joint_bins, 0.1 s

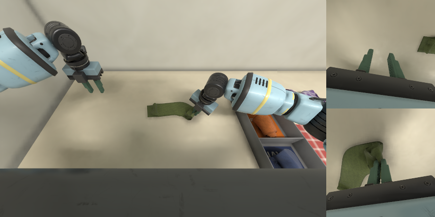R joints 92 40 -85 100 71 -75 105, 510 -166 843, 11 12 -99, -69 -70 -16, 5. L joints 102 48 -74 94 83 -99 45, 531 287 984, 1 1 -100, 1 -100 -1, 36. Torso joints 445. Base. Head 0 54. Camera 165 0 1349, 59 0 -81, 0 -100 0

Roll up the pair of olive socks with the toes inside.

132 120 127 118 133 119 122 0 128 128 128 128 128 128 128 84 128 128 128 128 128 128
